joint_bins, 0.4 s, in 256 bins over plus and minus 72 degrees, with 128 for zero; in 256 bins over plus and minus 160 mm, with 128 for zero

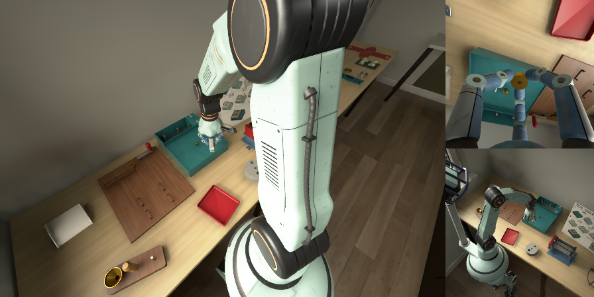R joints 17 12 119 2 44 -99, 382 -119 173, -1 1 -100, 18 98 0, 22, tips 0 -19 145, 17 9 145, -17 9 145. Torso joints 313. Base. Camera 25 158 700, 46 -43 -78, -69 -73 0

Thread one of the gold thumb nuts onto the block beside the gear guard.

152 134 117 130 134 102 13 128 128 128 129 127 128 128 128 128 128 128 128 128
